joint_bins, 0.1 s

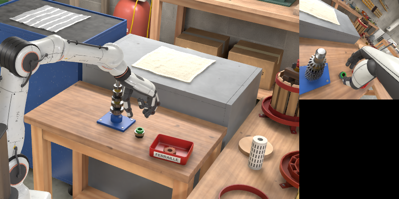R joints 31 6 106 -42 46 40, 542 -356 106, 0 1 -100, 43 -90 0, 44, tips 21 34 177, 33 99 178, 9 99 178, -14 57 94, -30 56 85. Torso joints 351. Camera -1147 -523 1088, 88 7 -48, 11 -99 7

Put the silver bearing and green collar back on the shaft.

129 130 130 126 125 131 82 128 128 128 128 128 128 128 128 128 128 128 128 128 128 128 128
